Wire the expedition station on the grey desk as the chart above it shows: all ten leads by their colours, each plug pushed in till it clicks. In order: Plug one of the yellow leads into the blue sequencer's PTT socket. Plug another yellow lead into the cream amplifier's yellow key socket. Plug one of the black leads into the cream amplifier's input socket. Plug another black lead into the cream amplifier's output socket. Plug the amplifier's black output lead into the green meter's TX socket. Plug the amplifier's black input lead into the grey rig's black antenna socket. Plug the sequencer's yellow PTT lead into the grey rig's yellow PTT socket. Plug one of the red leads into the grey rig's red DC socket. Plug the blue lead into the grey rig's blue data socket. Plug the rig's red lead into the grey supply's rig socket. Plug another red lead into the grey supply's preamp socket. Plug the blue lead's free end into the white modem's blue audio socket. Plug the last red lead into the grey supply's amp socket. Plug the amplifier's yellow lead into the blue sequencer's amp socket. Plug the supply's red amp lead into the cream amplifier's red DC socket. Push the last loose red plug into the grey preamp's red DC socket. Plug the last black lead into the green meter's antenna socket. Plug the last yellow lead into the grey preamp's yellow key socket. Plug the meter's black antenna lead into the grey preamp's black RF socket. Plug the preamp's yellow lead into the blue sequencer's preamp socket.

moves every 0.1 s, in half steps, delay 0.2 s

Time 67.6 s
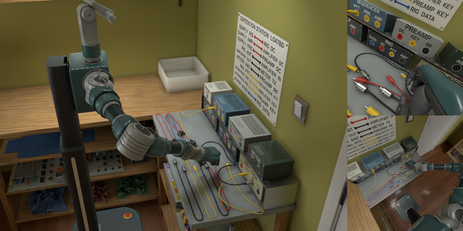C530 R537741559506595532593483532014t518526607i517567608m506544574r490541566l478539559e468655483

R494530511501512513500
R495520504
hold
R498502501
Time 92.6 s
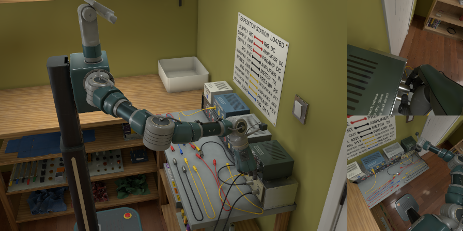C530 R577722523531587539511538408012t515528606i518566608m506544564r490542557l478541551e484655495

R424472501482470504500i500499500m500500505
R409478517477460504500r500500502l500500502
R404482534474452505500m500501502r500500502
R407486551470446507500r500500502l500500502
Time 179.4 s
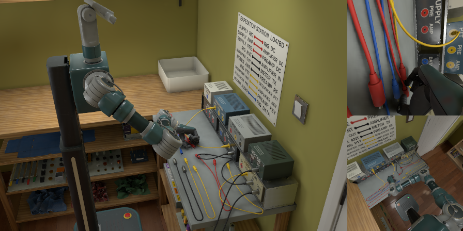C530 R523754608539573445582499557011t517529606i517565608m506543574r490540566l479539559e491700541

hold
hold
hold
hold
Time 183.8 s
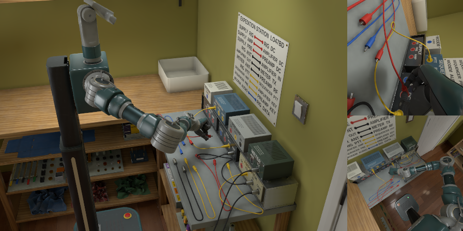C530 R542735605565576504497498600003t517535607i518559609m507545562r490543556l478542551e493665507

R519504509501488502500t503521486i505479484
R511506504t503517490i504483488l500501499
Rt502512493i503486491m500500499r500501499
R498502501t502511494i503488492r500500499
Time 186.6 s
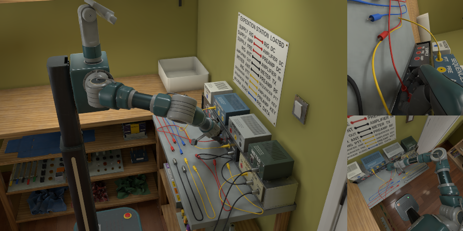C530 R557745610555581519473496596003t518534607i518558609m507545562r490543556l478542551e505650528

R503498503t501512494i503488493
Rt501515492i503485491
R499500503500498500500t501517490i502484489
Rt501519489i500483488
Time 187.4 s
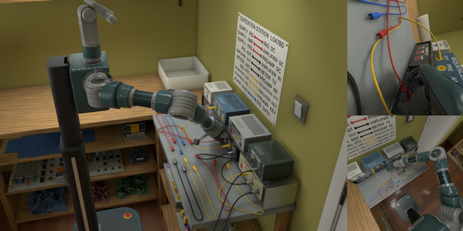C530 R558745610554582519472496596003t519534607i519558609m507545562r490543556l478542551e506649530

R503498503500500491500
R506498504504500485500
R512498501503498488500
R516496502501496493500
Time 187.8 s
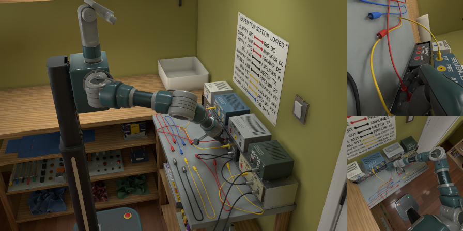C530 R558745610556580520472496596003t519534607i519558608m507545562r490543556l478542551e506650529

R520496504500496496500
R521496504500496496500
Ri504480486
hold
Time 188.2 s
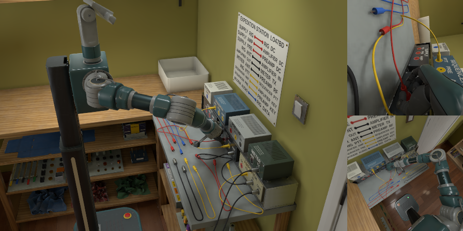C530 R559745611559577523469496595003t522534607i519557607m507545562r490543556l478542551e505653528

R517494499500502500500
hold
R515496500
R513496501500502500500
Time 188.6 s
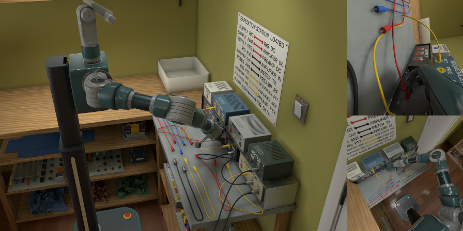C530 R560745611560576524467496594002t523534607i519557607m507545562r490543556l479542551e505654528

R513496501502500495500
R512496501503498492500
R510496502504498489500
R510496502505498487500
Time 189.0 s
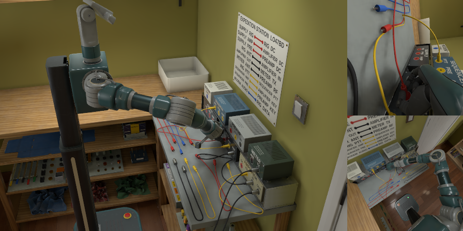C530 R560745611562575525467496594002t523534607i519557607m507545562r490543556l479542551e505655527

R514494502
R517494503
hold
hold
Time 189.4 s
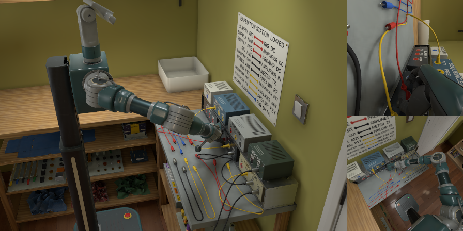C530 R561745611566570528465496593002t523535607i519557607m507545562r490543556l478542551e503660524

R510496502t498512494i502489494
R504498500t499500500i500499500
R500500500t500499500i500501500
R497502499t500498500i499502500
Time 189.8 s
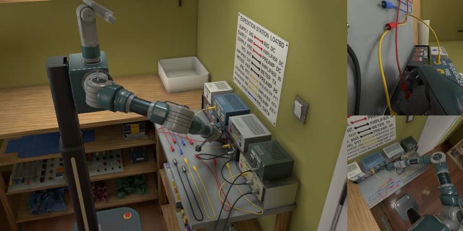C530 R561745611566570528465496593002t524535607i520557607m507545562r490543556l478542551e503660524

Rt500498500i499502500
R496500500t500497500i499502500
R491492500t497494500i498506500m500499504r500498504l500499503
R485484496t496498500i499504500m500499505
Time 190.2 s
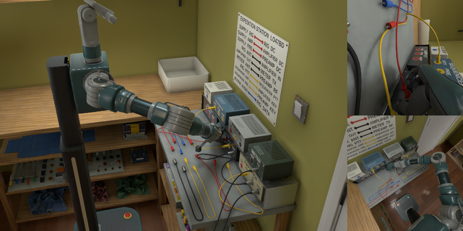C530 R561745611566569528465496594005t524532607i519560608m507545562r490543556l478542551e503661523

R470476492500504500500t495500500m500500506r500499503
R452472486501510502500m500500506r500498504l501499505
R432470485502516504500t498501500m500500505
R418472484502524504500t499500500m500499505r500498504l500500503
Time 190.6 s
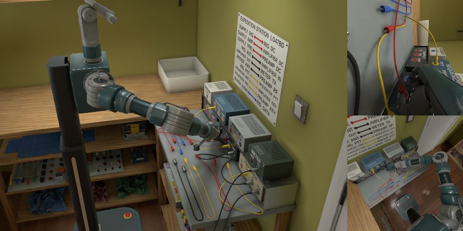C530 R558742610567569527466496594011t520529607i518564608m507544567r490541559l478541554e501660519

R419480486502534504500t499500500r500500502l500500502
R428486486501544506500r500500502
R443490490501554506500e454576490
R456492495502560505500r500501502e474564511
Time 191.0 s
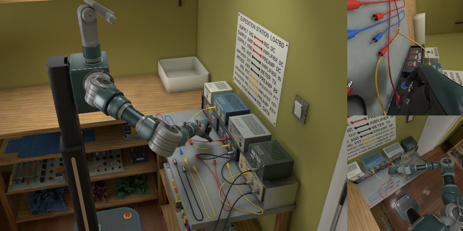C530 R542737606569571515484494599010t518529607i518564608m507544574r490539564l478540558e488673504

R462494497503562507500l500499501
R462496497503562507500
R462498497503564507500
R460498498501564508500
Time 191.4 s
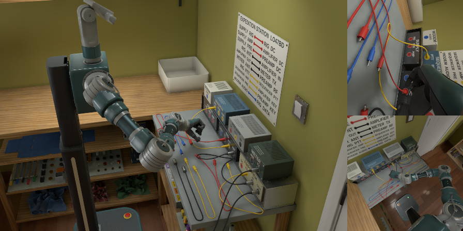C530 R531735603565575488527493596009t518529607i518564608m507544574r490540566l478539559e481687505

R460500498501562508500
R460502498501562508500e500550574
R460512498500562511500e498546578
R460522498500560511500e490546575
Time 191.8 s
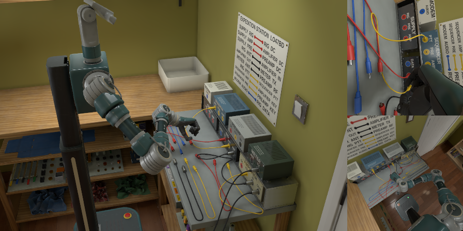C530 R523735600548580463568493573009t518529607i518564608m507544574r490540566l478539560e480701518

R460534498499554507500e482544563
R460542498501546506500
R464542499500532504500
R471536498499520503500e462532519
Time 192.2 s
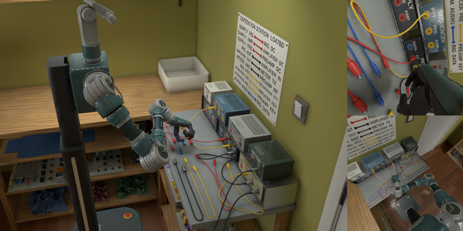C530 R513740598522583449593497536009t518529607i518564608m507544574r490540566l478539560e477711532

R479526498e467526508
R487516499e483512501
R494508501500500500500
hold
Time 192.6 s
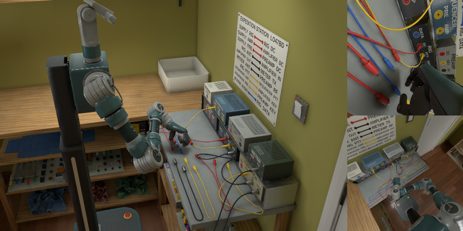C530 R507748597511584446598500519009t518529607i518564608m507544574r490540566l478539560e470718537

hold
hold
R498500501497500499500
R500502500492498497500
R502506499488498497500e493506510
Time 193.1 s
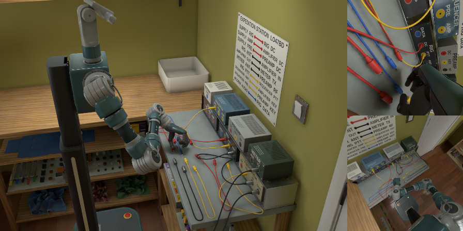C530 R506749597510584446598500519009t518529607i518564608m507544574r490540566l478539560e469718537

R504508498486498498500e483514512
R502508499486496498500e482514513
R501506497485496496500e485510511
R499506498488498497500
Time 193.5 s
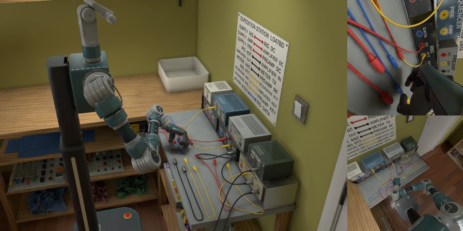C530 R507750596512579440598500520009t518529607i518564608m507544574r490540566l478539560e468719539

R500510500492498497500e487508506
R501510502e482510504
R498510501e482510504
R498508501498500501500e484510503
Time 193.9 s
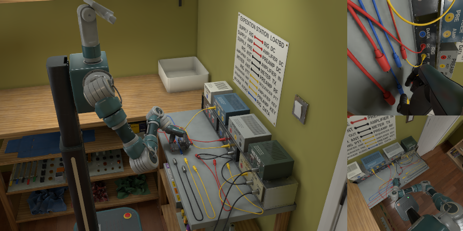C530 R508751596515573434597500522009t518529607i518564608m507544574r490540566l478539560e465721541

R498508501e484510503
R496510502e483508501
R496510502e483508501
R498508501e483508501
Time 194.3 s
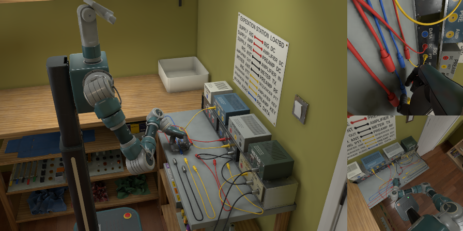C530 R508753596515573433597500522009t518529607i518564608m507544574r490540566l478539560e461724542

R498500501e502500499
hold
Rt501500500
hold
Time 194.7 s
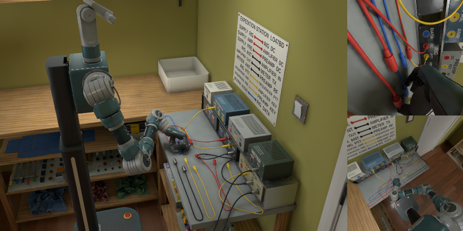C530 R507754596515573433597500522009t517530606i518564607m507544574r490540566l478539560e459725542

Rt501500500
hold
hold
Rt502500500
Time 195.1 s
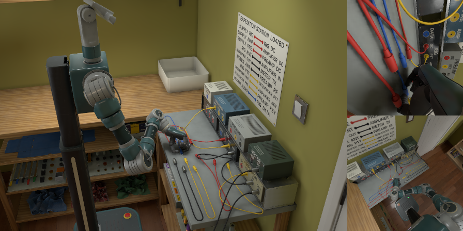C530 R508754595515573433597500522009t517530606i518564607m507544574r490540566l478539560e460724542

Rt501503500i500498500e486506502
R498502501t500505500i500495500
hold
Ri500495500
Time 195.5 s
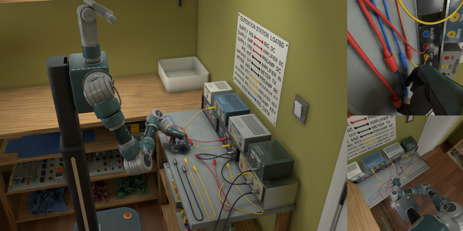C530 R508754595515573433597500523009t517530606i518564607m507544574r490540566l478539560e459725542

Ri501495500
Rt501501500
R496502502500500500500t501497500i500499500
Rt501506496i501493496m500500499r500500498l501501499
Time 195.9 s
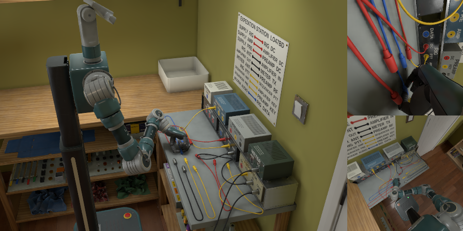C530 R508754596515573433597500522002t517534606i518559608m507544574r490540566l478539560e458725542

Rt502515491i503486491m500500497r500500497l501500497
Rt503521487i504481487l501500497
R498500501m500500497r500500497l501500497
R498488501t503521487i504480487m500500497r500500497l501500497e490504502
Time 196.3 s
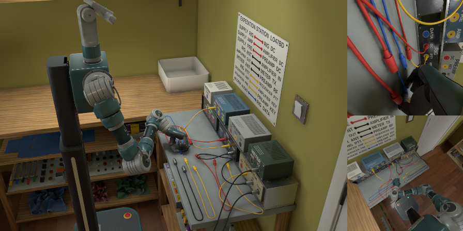C530 R508754596515573433597500522001t517535606i518558607m507544573r490540565l479539559e458725542

R498476501m500500497r500500497e479508507
R498470501t502518489i503483489m500500497r500500497l500500498e476510511
R496472502t502514492i502487492m500500497r500500497l500500498e479510512
R497482499t501510494i501490494m500500497l500500498e488506508
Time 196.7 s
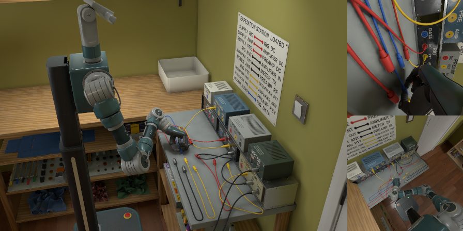C530 R508752596515573433597500522000t517535606i519557608m507544569r490540561l479539555e456726543

Rm500500497r500501497l500501498
Rm500500497
hold
R499498503m500501498r499501499l500501499
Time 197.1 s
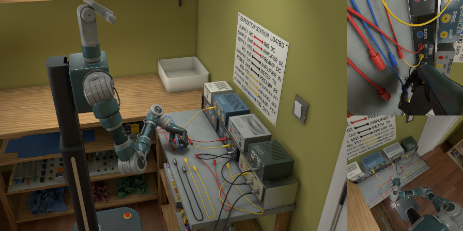C530 R507748595515573433597500522001t517535606i518557608m507544565r491540557l479540552e453727545

R510496507500496500500e494504507
R520492511500492500500e490506511
R536484517502484499500r500502499l500501500e507498506
R549478522502476499500
R550476524502464499500t501511494
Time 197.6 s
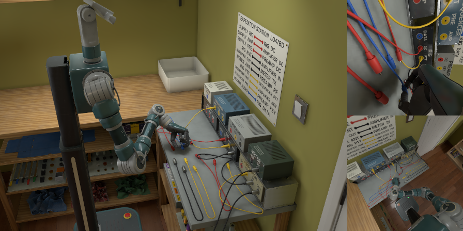C530 R510747596517573434597500525001t517535606i518557608m507545562r490541556l478541551e452728546

R544476524502454499500t502514492i503488492
R528476523503444501500t502516491i503486491
R512480521504438500500t503518489i504484489
R504482518504436500500t503520487i504482487
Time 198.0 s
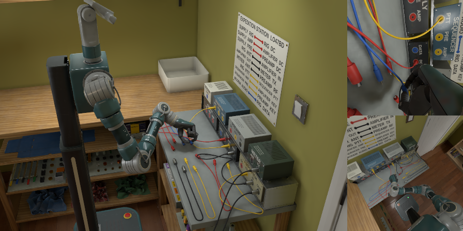C530 R521743602533573441587500549001t517535606i518557608m507545562r490543556l478542551e458725543

R504482518504434500500t503522485i505480485e528456415
R506482519504434500500
R510482522505434502500t503523485i505479485
R521484528503434503500
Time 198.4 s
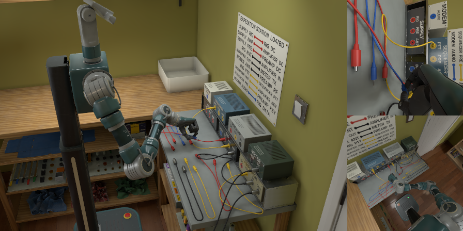C530 R525738607556575464555499583001t518535606i519557608m507545562r490543556l478542551e463718527

R537486534503436503500
R552490538503440503500
R562492540505448502500
R557498534504462500500
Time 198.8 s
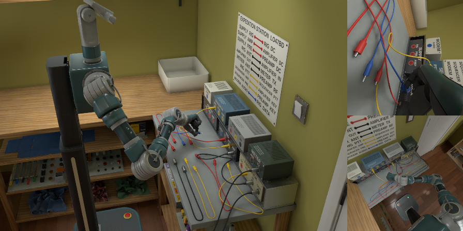C530 R531735614565576495510498600001t518535607i518557608m507545562r490543556l478542551e473705515

R546504523503474501500
R526508515
R513506505500496500500
R503506501500498500500t501520487i504483488
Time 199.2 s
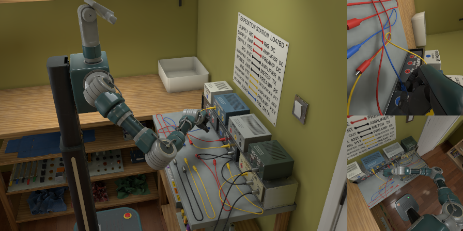C530 R543735621563576516480496598001t518535607i518557608m507545562r490543556l478542551e486693517

Rt501516490i503486491m500501499r500501499l500501499
Rt500512493i502490494
R497498503
Rm500500501l500499500
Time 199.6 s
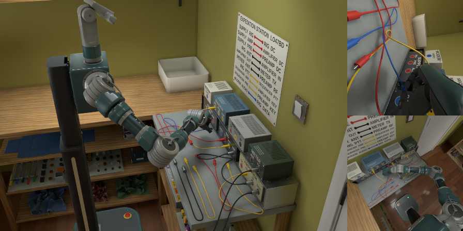C530 R545736622562576518478496597001t518535607i518557608m507545562r490543555l478542551e487692518

R503500503501500497500
R513506505501502497500r500499501l501499501
R520514506500502496500
R526520508501502493500
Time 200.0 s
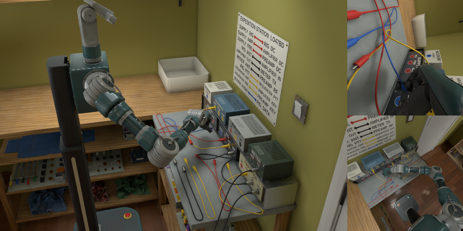C530 R546736622563576518478495597002t518535607i518557608m507546562r490544555l477542550e487692518

R520524506
R509526505501502497500
R501522502
R498518501
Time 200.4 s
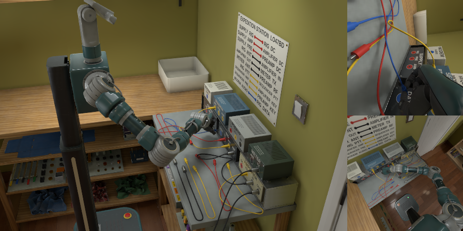C530 R551741623565574517479495598002t518535607i518557608m507546563r490543556l478542551e488694521

R498510501
hold
R496500502
R496500502
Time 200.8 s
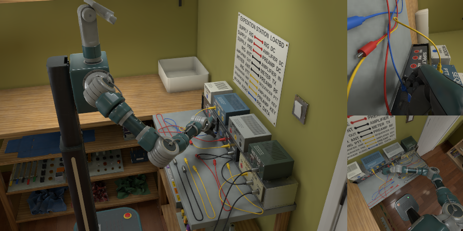C530 R552745623566573517480495598002t518535607i518557608m507546563r490543556l478542551e487696522

hold
R499498503
R503498503499496503500
R508500503499494503500
R512498501499496503500
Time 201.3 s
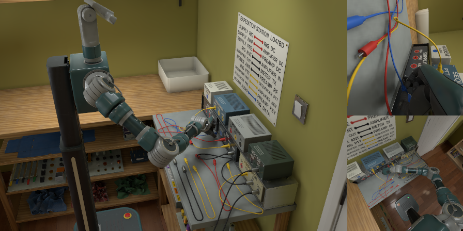C530 R552745624565574517479495598002t518535607i518557608m507546563r490543556l478542551e487696522

R510498502
R508498503500498500500
R506498504
Rt501513492i503488493
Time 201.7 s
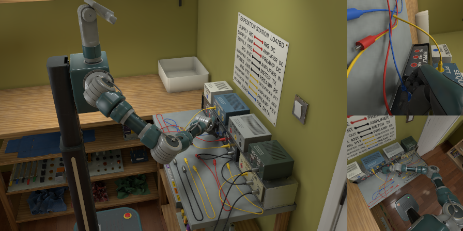C530 R554745624563575519477495597002t518535607i518557608m507546563r490543556l478542551e490693523

Rt501515491i503486492
Rt501518489i503484490
Rt501520487i504482488
Rt502522485i505480486
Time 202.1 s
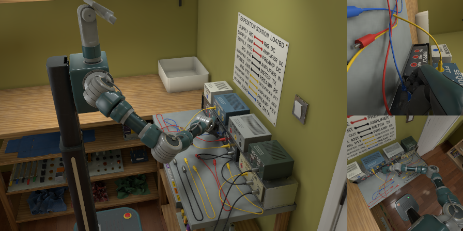C530 R555745624563575519476495597002t518535607i518557608m507546563r490543556l478542551e490692524

R503498503500498496500t502523485i504479485
R509498505501498493500
R513496505501498493500t502523484
R515498504501498493500
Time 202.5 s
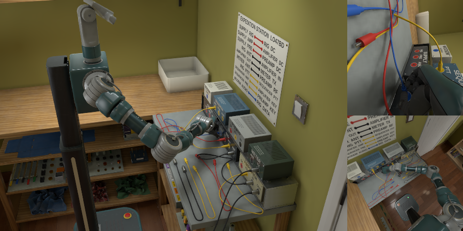C530 R555745624565574520475496597002t518535607i518557608m507546563r490543556l478542551e490692524

R518496505502498495500
R520496506501496497500
R525494506e516482511
R520494506500498500500
